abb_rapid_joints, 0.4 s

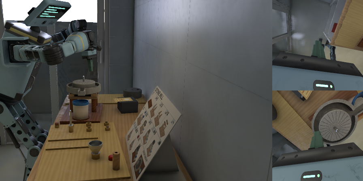R joints 115 48 -74 108 -89 105 -95, 484 -246 1061, 8 -4 -100, -43 -90 0, 0. L joints 131 61 -79 119 106 -107 60, 410 287 1132, 9 1 -100, -1 -100 -1, 0. Torso joints 433. Base. Camera 558 -1969 1358, 12 96 -24, 99 -12 3
T_ROB_R: MoveAbsJ [114.8,48.3,-73.9,108.4,-89.1,105.4,-94.7], vmax, fine, tool0;
T_ROB_R: g_MoveTo 0.0;
T_ROB_L: MoveAbsJ [131.4,60.5,-78.9,118.6,106.1,-106.7,60.2], vmax, fine, tool0;
T_ROB_L: g_MoveTo 0.0;
Set_torso [433.4];
Set_base [0.0,0.0,0.0];

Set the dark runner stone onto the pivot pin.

T_ROB_R: MoveAbsJ [112.2,38.2,-79.7,98.8,-105.5,95.9,-102.9], vmax, fine, tool0;
T_ROB_R: g_MoveTo 0.1;
T_ROB_L: MoveAbsJ [124.1,51.7,-82.1,113.4,89.8,-95.8,60.4], vmax, fine, tool0;
Set_base [0.0,-0.1,0.0];
